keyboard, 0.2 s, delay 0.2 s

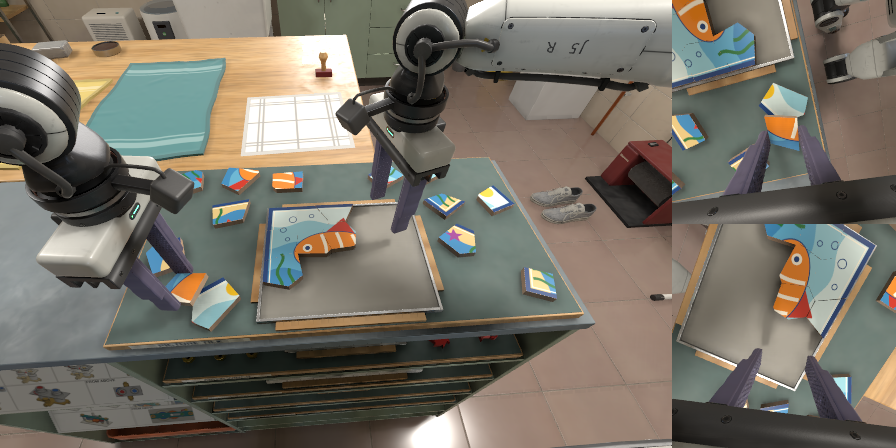R 85 368 339, -2 100 4, -37 -5 93, 63. L -214 368 201, -1 100 3, -4 3 -100, 41. Base. Head -5 50. Camera 437, 0 77 64, 100 0 0

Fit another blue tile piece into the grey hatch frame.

R> d41 w15 k1 e18 L> d34 w8 i1 q19 x2
